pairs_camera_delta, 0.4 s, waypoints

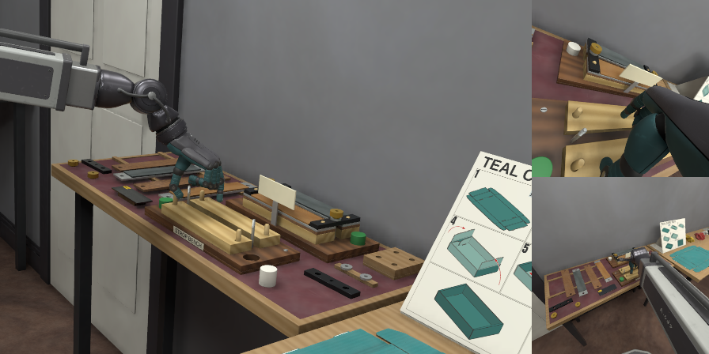R -136 38 1462, -8 95 29, 100 7 4, 41, tips 15 7 118, 15 89 121, 7 36 87, -9 31 78, -18 32 70. Base. Camera 527, 9 -96 -28

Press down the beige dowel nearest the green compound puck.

position x=-45 y=-10 z=+13 rotation rx=-1.5 ry=+14.0 rz=+4.6 grip=-11 thumb thumb_x=+0 thumb_y=+8 thumb_z=-12 index index_x=+0 index_y=-8 index_z=-13 middle middle_x=+0 middle_y=+0 middle_z=+0 ring ring_x=+0 ring_y=+0 ring_z=-1 little little_x=+0 little_y=+0 little_z=+1 | base forward=+0 left=+0 turn_left=+0.0
